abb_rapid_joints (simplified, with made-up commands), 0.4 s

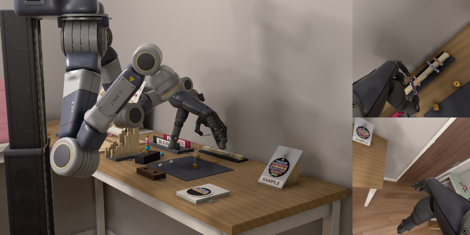R joints 95 24 -56 129 41 -103 -12, 348 -349 252, 0 0 -100, 100 0 0, 96, tips 15 -12 123, 21 106 124, 4 106 125, -13 107 122, -28 104 102. L joints 24 26 16 77 5 -66 -20, 518 470 95, 0 1 -100, -93 -38 0, 36, tips 15 -12 114, 15 -82 114, 6 -43 65, -10 -41 58, -21 -40 53. Torso joints 732. Base. Camera 182 -1493 528, 10 98 -18, 99 -11 -2
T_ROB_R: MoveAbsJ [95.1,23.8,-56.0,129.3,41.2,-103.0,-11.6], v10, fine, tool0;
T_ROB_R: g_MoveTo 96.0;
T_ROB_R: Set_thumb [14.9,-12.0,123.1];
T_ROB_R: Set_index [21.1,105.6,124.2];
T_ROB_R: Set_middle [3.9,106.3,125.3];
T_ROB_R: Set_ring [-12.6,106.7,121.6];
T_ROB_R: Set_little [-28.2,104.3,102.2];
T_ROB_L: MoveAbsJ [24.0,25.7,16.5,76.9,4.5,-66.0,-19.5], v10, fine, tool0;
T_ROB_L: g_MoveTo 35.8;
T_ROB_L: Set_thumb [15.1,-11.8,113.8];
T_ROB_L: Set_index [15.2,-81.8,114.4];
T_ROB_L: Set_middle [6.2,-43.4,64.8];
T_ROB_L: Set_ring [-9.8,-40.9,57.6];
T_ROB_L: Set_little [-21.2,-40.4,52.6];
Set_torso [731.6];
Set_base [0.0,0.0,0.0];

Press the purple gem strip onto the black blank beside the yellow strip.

T_ROB_R: MoveAbsJ [95.0,23.8,-56.0,129.2,41.2,-103.0,-11.6], v10, fine, tool0;
T_ROB_L: MoveAbsJ [18.3,17.4,12.6,90.1,12.0,-73.6,-25.2], v300, fine, tool0;
T_ROB_L: g_MoveTo 20.9;
T_ROB_L: Set_thumb [15.4,-18.5,112.9];
T_ROB_L: Set_index [15.6,-75.7,113.1];
T_ROB_L: Set_middle [6.2,-44.4,63.2];
T_ROB_L: Set_ring [-10.3,-41.9,56.2];
T_ROB_L: Set_little [-21.0,-40.8,51.5];
Set_base [-0.1,0.2,0.0];
